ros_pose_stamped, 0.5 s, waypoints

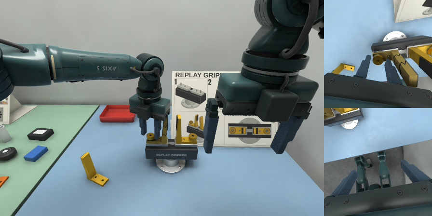R 325 -137 1034, 0 0 -100, 0 -100 0, 110. L 513 42 911, 0 1 -100, -39 -92 -1, 36. Base. Head 1 29. Camera 120 1 1219, 87 1 -49, 1 -100 0
right_pose: {position: {x: 0.3246, y: -0.1374, z: 1.0337}, orientation: {x: -1.000, y: 0.000, z: 0.000, w: 0.000}}
right_gripper: {position: 0.1100}
left_pose: {position: {x: 0.5125, y: 0.0416, z: 0.9112}, orientation: {x: -0.980, y: 0.201, z: -0.001, w: 0.007}}
left_gripper: {position: 0.0362}
base: {forward: 0.0000, left: 0.0000, turn_left: 0.000}
head: {pan: 0.010, tilt: 0.508}

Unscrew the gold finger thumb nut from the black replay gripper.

right_pose: {position: {x: 0.3246, y: -0.1374, z: 1.0338}, orientation: {x: -1.000, y: 0.000, z: 0.000, w: 0.000}}
left_pose: {position: {x: 0.5125, y: 0.0417, z: 0.9027}, orientation: {x: -0.980, y: 0.197, z: -0.002, w: 0.007}}
left_gripper: {position: 0.0102}
